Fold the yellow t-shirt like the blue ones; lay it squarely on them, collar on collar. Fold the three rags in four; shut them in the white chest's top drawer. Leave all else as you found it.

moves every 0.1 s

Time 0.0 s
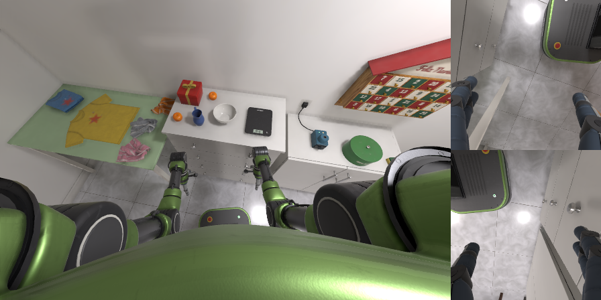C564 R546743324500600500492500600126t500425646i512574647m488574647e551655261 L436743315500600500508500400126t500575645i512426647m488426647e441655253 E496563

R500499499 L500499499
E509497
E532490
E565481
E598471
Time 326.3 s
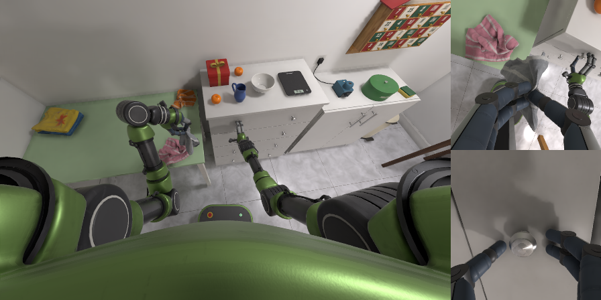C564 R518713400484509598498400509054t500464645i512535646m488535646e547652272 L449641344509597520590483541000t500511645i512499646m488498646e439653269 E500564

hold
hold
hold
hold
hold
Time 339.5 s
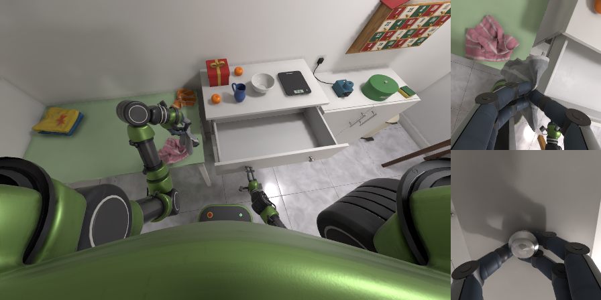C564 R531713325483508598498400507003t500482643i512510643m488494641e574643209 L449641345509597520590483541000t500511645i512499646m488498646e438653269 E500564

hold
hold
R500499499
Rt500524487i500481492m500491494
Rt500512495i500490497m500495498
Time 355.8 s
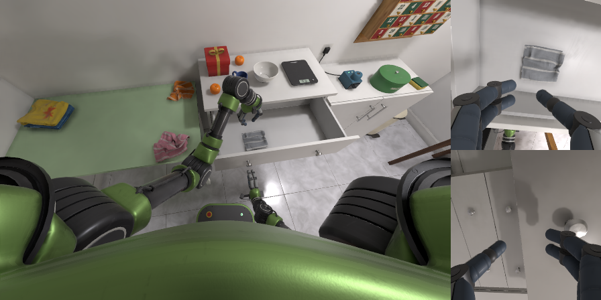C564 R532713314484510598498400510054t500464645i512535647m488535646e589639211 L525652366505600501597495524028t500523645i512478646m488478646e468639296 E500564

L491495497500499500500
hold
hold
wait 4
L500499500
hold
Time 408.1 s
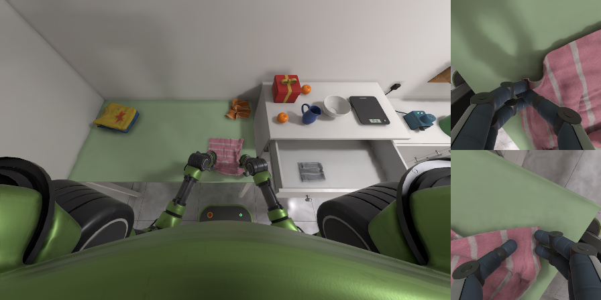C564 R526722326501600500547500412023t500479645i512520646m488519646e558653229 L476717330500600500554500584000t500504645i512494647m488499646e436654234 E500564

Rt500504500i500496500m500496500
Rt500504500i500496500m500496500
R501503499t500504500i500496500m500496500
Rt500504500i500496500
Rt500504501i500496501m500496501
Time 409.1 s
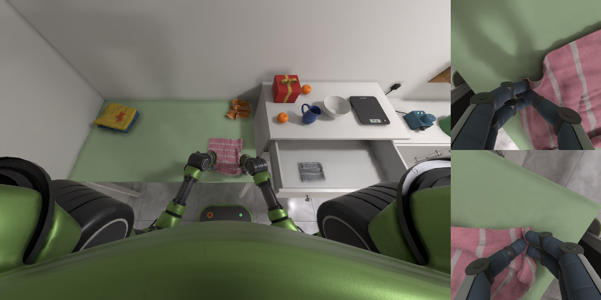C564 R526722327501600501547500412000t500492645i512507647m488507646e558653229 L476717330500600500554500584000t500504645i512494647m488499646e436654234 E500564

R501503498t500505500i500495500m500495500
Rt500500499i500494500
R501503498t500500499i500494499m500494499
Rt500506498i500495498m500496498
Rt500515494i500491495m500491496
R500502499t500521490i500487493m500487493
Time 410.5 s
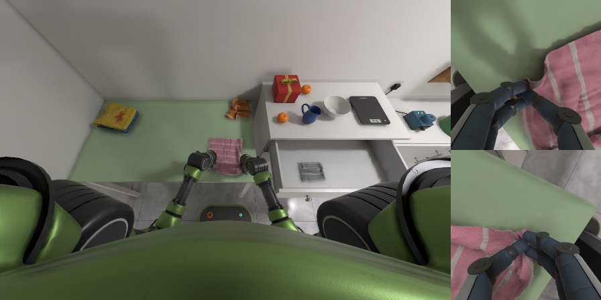C564 R526720326501600500547500412000t500494645i512504647m488504647e558653229 L476716330500600500554500584000t500504645i512494647m488499646e436654234 E500564

R500475504 L499486501
R499468505 L499479503500499500500
R499464507499499500500 L498473505
R498462509499498500500 L498468507500499500500
R498462511 L497464509499499500500
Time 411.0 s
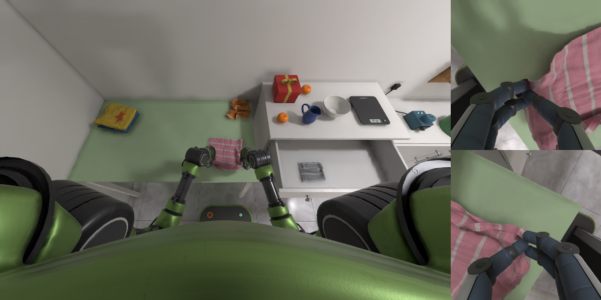C564 R526707329501600500548499412000t500494645i512504647m488504647e558653231 L475707332500600500554499584000t500504645i512494647m488499646e437654235 E500564

R498462512500498501500 L497461510499498500500
R498462513500498501500 L497460510
R498462513500497500500 L497461510
R497461513 L497461511500499500500
R498462512 L498462511
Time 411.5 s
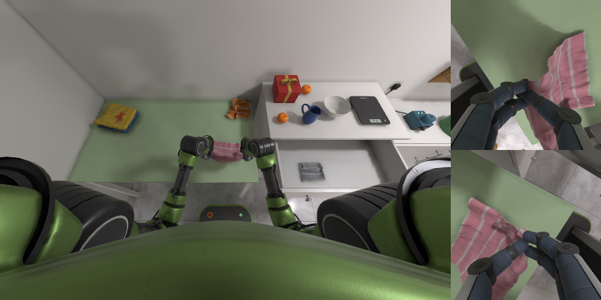C564 R525690335500600500551500414000t500494645i512504647m488504647e555655239 L474690337500600500552500586000t500504645i512493647m488499646e440655242 E500564

R498462512 L498463510
R498462512500499500500 L498464510
R498461513 L497464510500501501500
R498462513 L498464511
R499462513 L498464512
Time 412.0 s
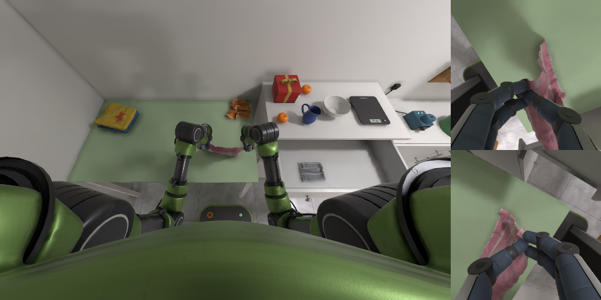C564 R524672342500600500552500415000t500494645i512504647m488504647e552655251 L473672342500600500552500585000t500504645i512493647m488499646e443655252 E500564

R499463513 L498464512
R499463513499499500500 L498465511
R499466512 L498468510
R499469511 L498471509500501500500
R499476508 L499477507
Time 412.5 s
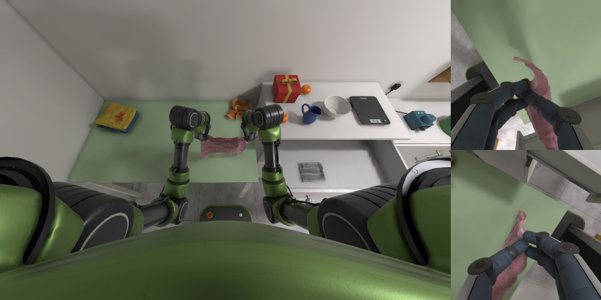C565 R523656347500600499553499415000t500494645i512504647m488504647e548654265 L472658347500600500553500585000t500504645i512493647m488499646e446654264 E500564

R499482505 L500483505
R500490502 L500490503
hold
hold
hold
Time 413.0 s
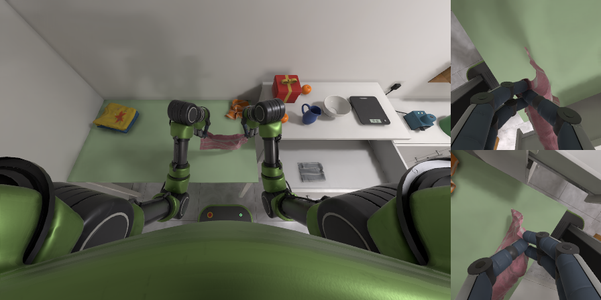C565 R523653349500600499553499415000t500494645i512504647m488504647e547653270 L472654349500600500553500585000t500504645i512493647m488499646e447653269 E500564

hold
L500500499
hold
hold
hold
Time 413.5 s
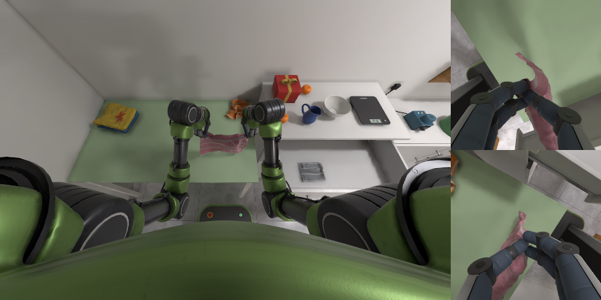C565 R523653349500600499553499415000t500494645i512504647m488504647e547653270 L472654349500600500553500585000t500504645i512493647m488499646e447653269 E500564

hold
hold
hold
hold
hold
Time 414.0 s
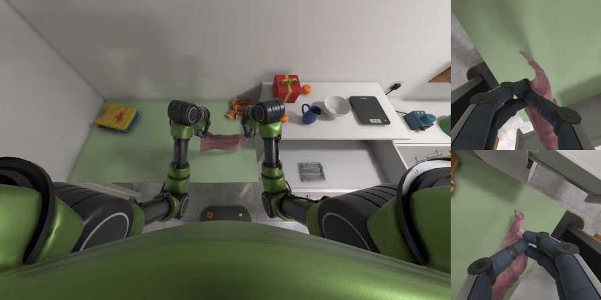C565 R523653349500600499553499415000t500494645i512504647m488504647e547653270 L472654349500600500553500585000t500504645i512493647m488499646e447653269 E500564

hold
hold
hold
hold
hold
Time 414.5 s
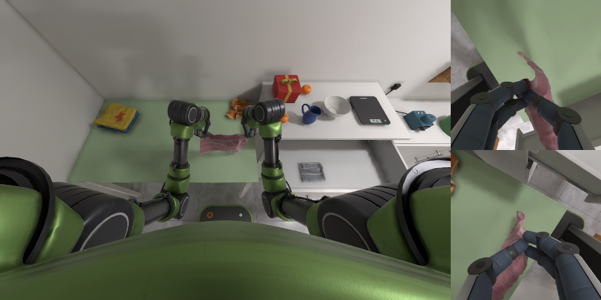C565 R523653349500600499553499415000t500494645i512504647m488504647e547653270 L472654349500600500553500585000t500504645i512494647m488499646e447653269 E500564

hold
hold
hold
hold
hold
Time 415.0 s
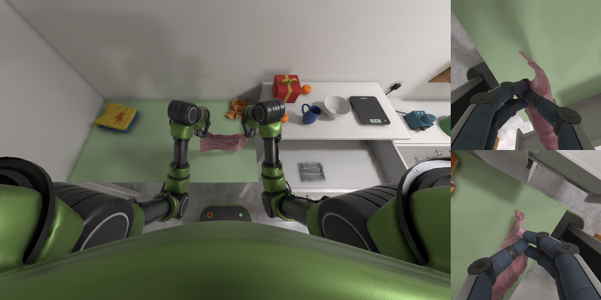C565 R523653349500600499553499415000t500494645i512504647m488504647e547653270 L472654349500600500553500585000t500504645i512494647m488499646e447653269 E500564

hold
hold
hold
hold
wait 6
R501500499 L498500499
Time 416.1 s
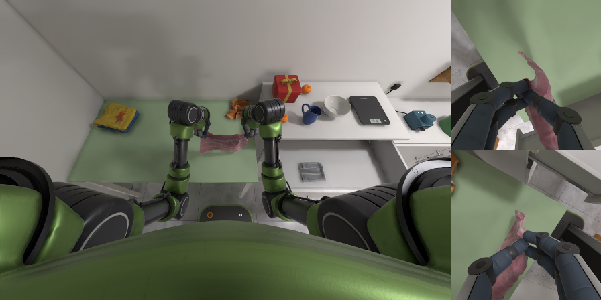C565 R523653349500600499553499415000t500494645i512504647m488504647e547653270 L472654349500600500553500585000t500504645i512493647m488499646e447653269 E500564

R502500499 L497500499
R503500499 L496500499
R503500499 L497500499
R503500499 L497500499
R502500499 L497500499
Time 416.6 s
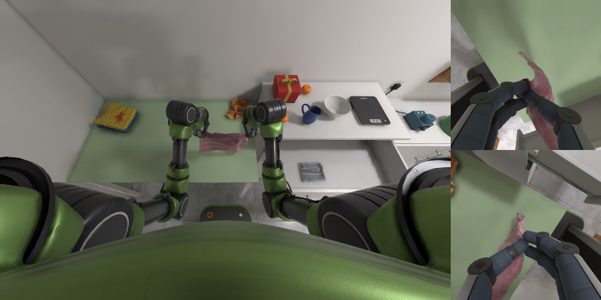C565 R524653349500600499553499415000t500494645i512504647m488504647e548653270 L470655349500600500553500585000t500504645i512494647m488499646e446653268 E500564

R502500499 L496500499
R503500499 L496500498
R503501499 L496500498
R503500499501500500500
R500499499500500500500 L501499499
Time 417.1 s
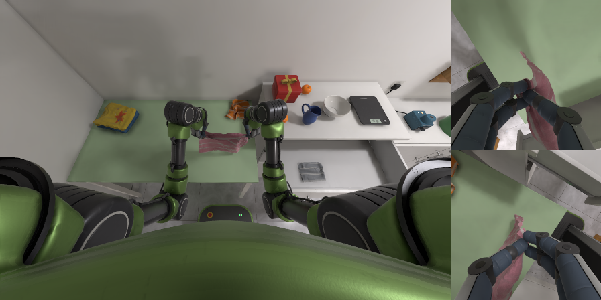C565 R525654349500600499553499415000t500494645i512504647m488504646e548653269 L469655348500600500553500585000t500504646i512494647m488499646e446653268 E500564

hold
hold
hold
L499500499
hold
hold
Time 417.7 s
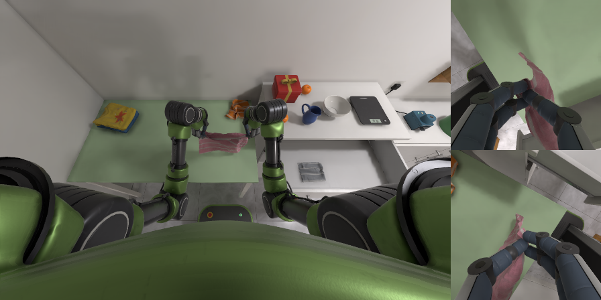C565 R525654349500600499553499415000t500494645i512504647m488504647e548653269 L469655348500600500553500585000t500504645i512494647m488499646e446653268 E500564

hold
hold
hold
R500500500501500500500 L500501500
R500500501 L500502502
R500501504501499500500 L500503504
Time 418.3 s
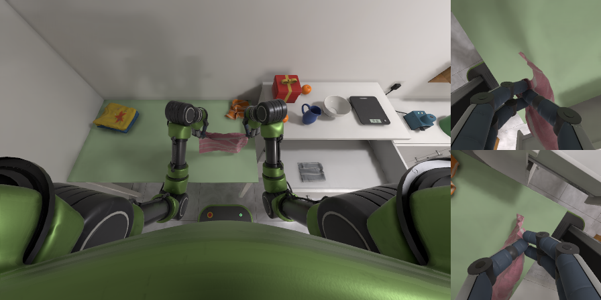C565 R525654349500600499553500415000t500494645i512504647m488504647e548653269 L469655349500600500553500585000t500504645i512494647m488499646e446653268 E500564

R500502506 L500505506500501500500
R500502508 L500506508
R500502509500499500500 L500508510501501500500
R500502510501498500500 L500508510501501500500
R500502510 L500508510
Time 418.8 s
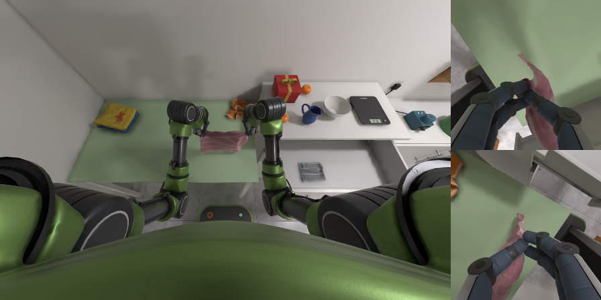C565 R525655353500600500554500416000t500494645i512504647m488504647e548652272 L469659353500600500554500584000t500504645i512494647m488499646e446653269 E500564

R500502509 L500507509500501500500
R500502507500499500500 L500506508500501500500
R500502505 L500505506
R500501504 L500504504501501500500
R500500502501499500500
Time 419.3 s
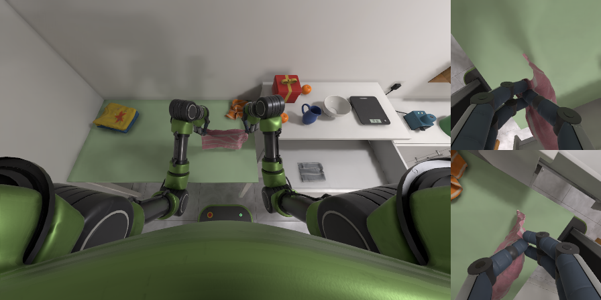C565 R525656357500600500556500417000t500494645i512504647m488504647e548652274 L470661357500600500555500583000t500504645i512494647m488499646e446653271 E500564

hold
hold
hold
hold
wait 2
R500499475499499500500 L500499475500501500500
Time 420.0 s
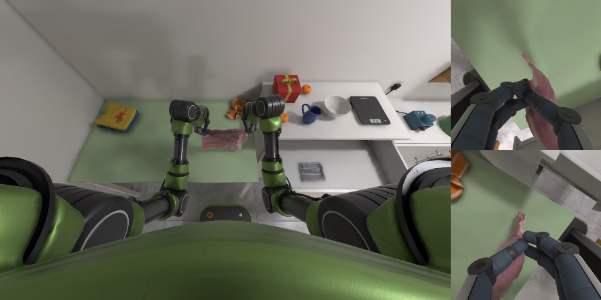C565 R525656357500600501556501417000t500494645i512504647m488504647e548652274 L470662357500600501556499583000t500504645i512494647m488499646e446653270 E500564

R500499450 L500499450499502500500
R500500427 L500500427
R500504428 L500504428
R500523478 L500522476500499500500
R501546541499502499500 L500542537500498500500
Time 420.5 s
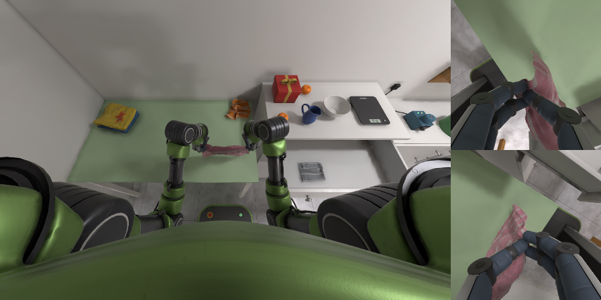C564 R525658335500600501557501418000t500494645i512504647m488504647e551655255 L470664335500600501557499582000t500504645i512494647m488499646e442655251 E500564

R501567592499503499500 L500561586499497500500
R501576611499503500500 L500570605499497500500
R501574606500503500500 L500568600500497500500
R501565591501503500500 L500559585501497500500
R501553570502504500500 L500546564502496500500
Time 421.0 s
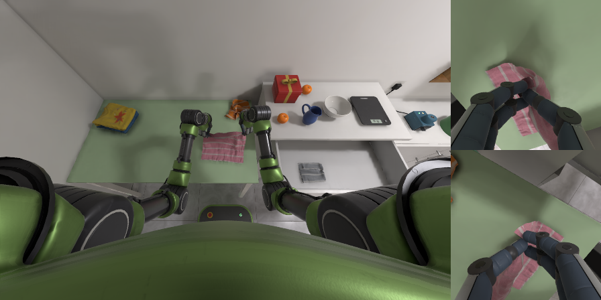C565 R525687371501600497554498416000t500494645i512504647m488504647e547650277 L470690369500600498554502584000t500504645i512494647m488499646e446651273 E500564

R501543554503504500500 L499536548502496500500
R501533541503504500500 L499526535502496500500
R501525532502503500500 L499519526502497500500
R500515521 L500511516
R500507510501501500500 L500505507501499500500
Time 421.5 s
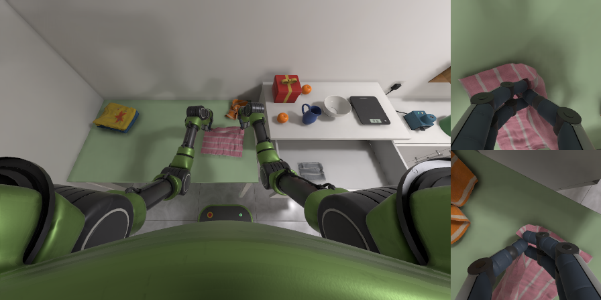C565 R525704394501600499549499413000t500494645i512504647m488504646e546643294 L470704389500600499549501587000t500504645i512493647m488499646e448646289 E500564

hold
hold
hold
hold
R500499497 L499499499
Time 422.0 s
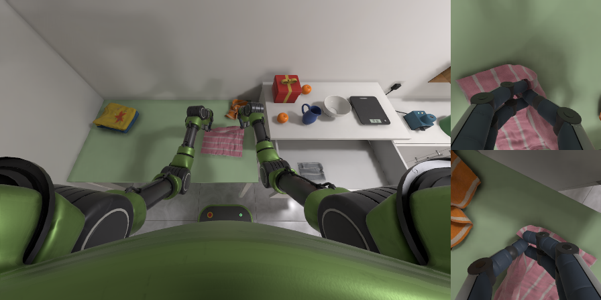C565 R525705395501600500549499413000t500494645i512504647m488504646e546643295 L470705390500600500549500587000t500504645i512493647m488499646e448646289 E500564

R499498493 L498498498
R498497487 L497498496
R497497482 L497497493
R496496478 L496497490
R495497474500499501500 L495497489501501500500
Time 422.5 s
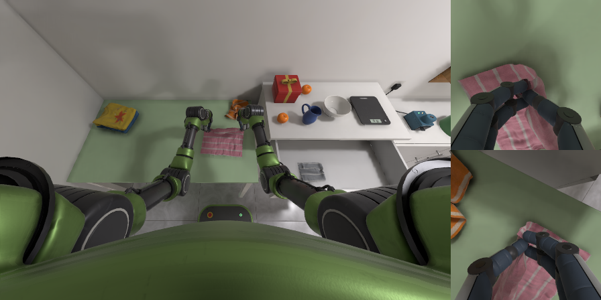C565 R524704390501600500549500413000t500494645i512504647m488504646e546646289 L469704388500600500549500587000t500504645i512493647m488499646e448647287 E500564

R495498474 L495499487
R495499473 L495499486
R496500474500499500500 L496500485
R496501473 L496500484
R495503474500498500500 L496502482500501500500
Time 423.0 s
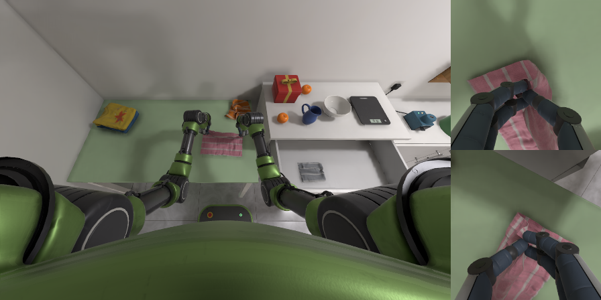C565 R522704380500600500550500413000t500494645i512504647m488504646e547650278 L467704383500600501549499587000t500504645i512493647m488499646e446649281 E500564

R495505473 L495504480
R496507474500498500500 L496506478
R497508474 L496508477
R497509475500498500500 L497509477500501500500
R497510475 L497509478
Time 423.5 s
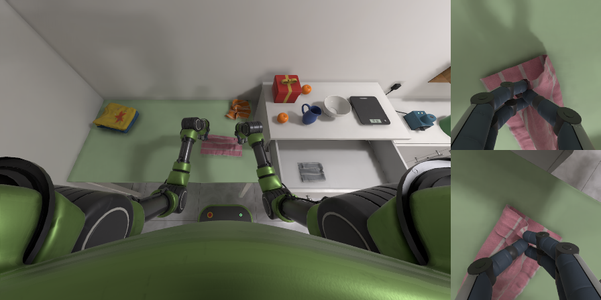C565 R520707367500600500552500415000t500494645i512504647m488504647e548653268 L465707373500600501550499586000t500504645i512493647m488499646e445652272 E500564

R497511476 L497510479
R497512477500499500500 L497511480
R498513478 L497513480
R498515479 L497515480
R498515480500499500500 L498515482
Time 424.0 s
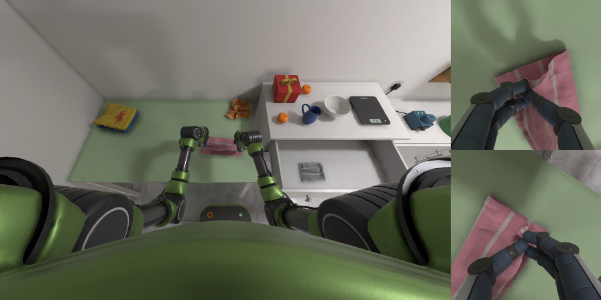C565 R519713358500600500553500415000t500494645i512504647m488504647e550655259 L464713364500600501551499586000t500504645i512493647m488499646e444654263 E500564

R498514482 L498514484
R499511486 L499511487
R500508490 L499509491
R500505495 L500505495
hold
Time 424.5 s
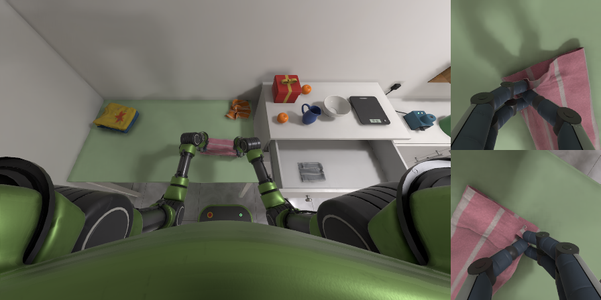C565 R518718352500600500554500416000t500494645i512504647m488504647e551655254 L463718360500600501551499586000t500504645i512494647m488499646e443655259 E500564

R500500499
hold
hold
R500503499 L500502498
R500505498 L500505498
R500505498 L500505498
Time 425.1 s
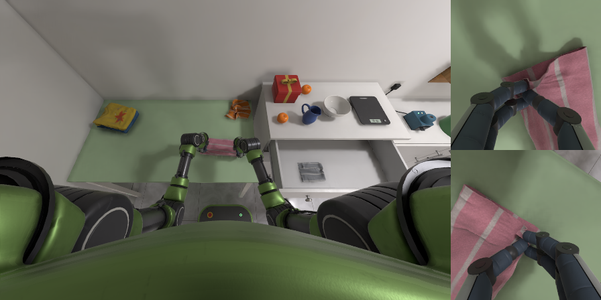C565 R518719352500600500554500416000t500494645i512504647m488504647e551655254 L463719359500600500551499586000t500504645i512493647m488499646e443655258 E500564

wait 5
R501500499
hold
hold
hold
Rt500517491i500487493m500488494 Lt500484490i500514493m500509494
Rt500505496i500498497m500499497 Lt500496496i500503497m500498498
Rt500491499i500510499m500511499 Lt500511499i500492499m500486500
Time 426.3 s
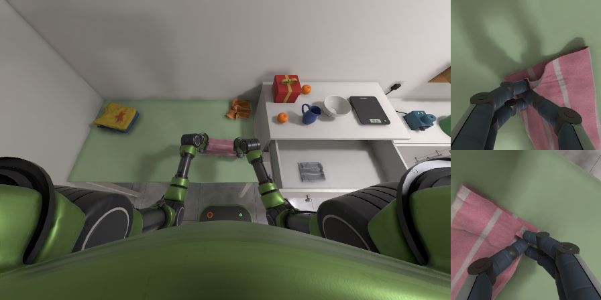C565 R518720352500600500554500416000t500494645i512505647m488504646e551655254 L463720359500600500551499586000t500504645i512494646m488498645e443655258 E500564

Rt500486500i500514500m500515500 Lt500516500i500487500m500483501
Rt500484501i500515500m500515501 Lt500518501i500486501m500485502
Rt500491501i500509501m500508501 L500500499t500510502i500492501
Rt500497501i500503501 Lt500503501
hold
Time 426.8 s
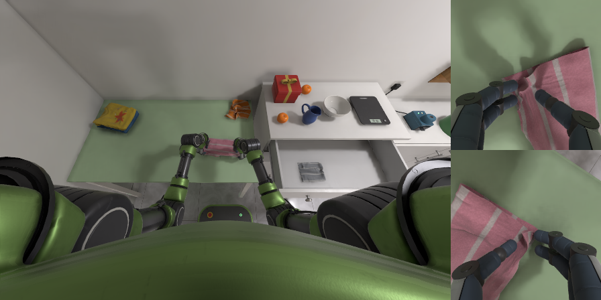C565 R518720352500600500554500416023t500479646i512519647m488519646e551655254 L463720359500600501551499586023t500521646i512480647m488481646e443655258 E500564

Rt500501500i500499500
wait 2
R501500497 L499499497
R502500495 L497499495
R504500491 L495499492
R505499488 L493499489
R507499485 L491499485
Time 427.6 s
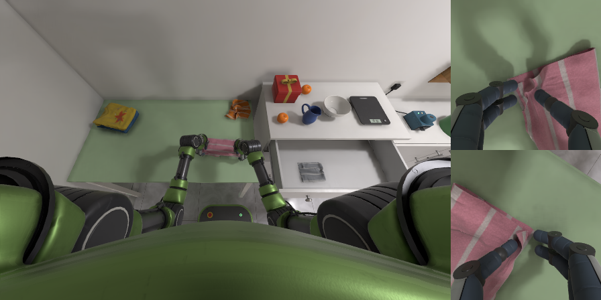C565 R519720350500600500554500416022t500480645i512519647m488519646e552655251 L462720357500600500551499586023t500520646i512480647m488481646e443655256 E500564

R509499484 L489499482
R510499483 L488499482
R510498484 L488498483
R509497488 L490497487
R508496494500499500500 L490496492500501500500
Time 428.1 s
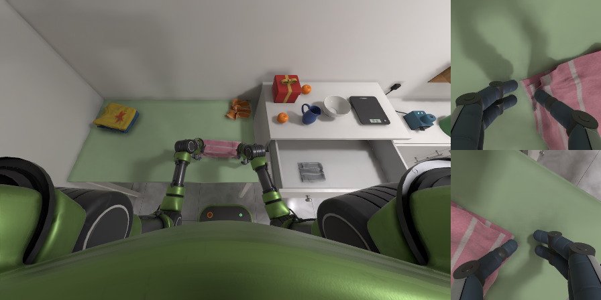C564 R523720343500600500554501416022t500480645i512519647m488519646e554655244 L457719350501600501551499586023t500521646i512480647m488481646e442655249 E500564

R508493497 L491493496500502501500
R508490499 L491490498
R507486499 L492486498499502500500i500501500
R507483500500499500500 L493483498499502500500
R506480499 L494479498500502500500
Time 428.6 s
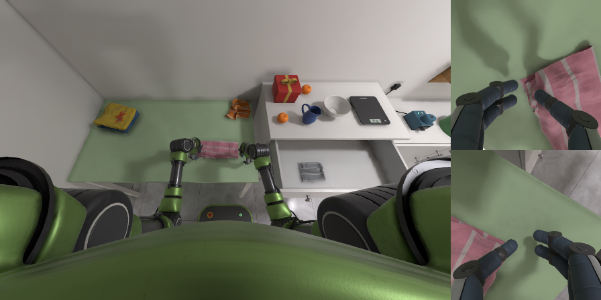C565 R527715342499600500555501417022t500480645i512519647m488519646e554655243 L453715349500600500553500585022t500520646i512481647m488481646e442655247 E500564

R506477499 L494478498500502500500
R505477499 L494477499
R505478499500499500500 L496478499500502500500
R503482499 L498482499
R502486500 L499486499
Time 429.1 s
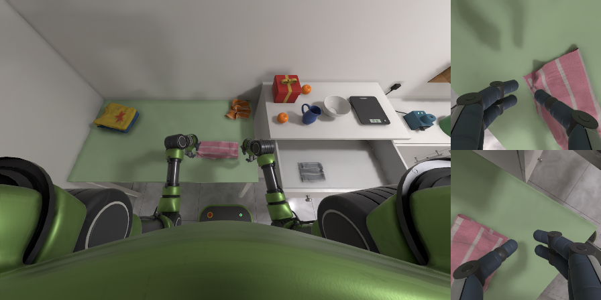C564 R529705342499600500556501417022t500480645i512519647m488519646e554655242 L451705349500600500556500583022t500520646i512481647m488481646e442655248 E500564

R501492500
hold
hold
R500499499
hold
L500499499 B500501500
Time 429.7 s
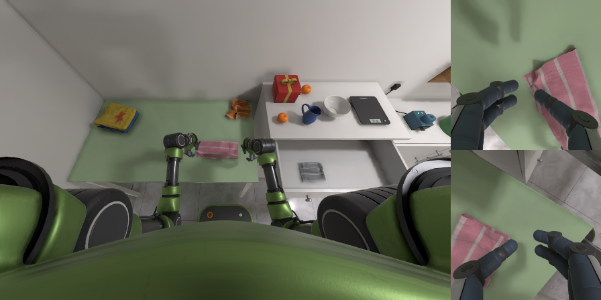C565 R529703342499600500556501417022t500480645i512519647m488519646e553655243 L451703349500600500556500583022t500520646i512481647m488481646e442655248 E500564

B503508497
B507522492
B513537486
B516547482
B518552481
